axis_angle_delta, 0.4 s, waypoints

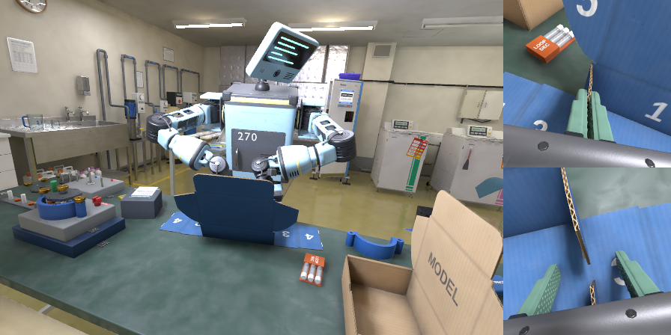R 502 -110 19, 49 -1 -87, 1 -100 2, 70. L 535 107 76, 75 27 -60, 25 -96 -10, 3. Base. Camera 1256 126 449, -96 -12 -27, -14 99 6

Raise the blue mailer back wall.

right position: 0.1 -0.1 -0.8; rotation: -0.59 -0.71 -0.38 1.0
left position: -2.6 -0.2 -3.1; rotation: -0.77 0.58 0.25 11.8; gripper: 0.0
base: 0.0 0.0 0.0
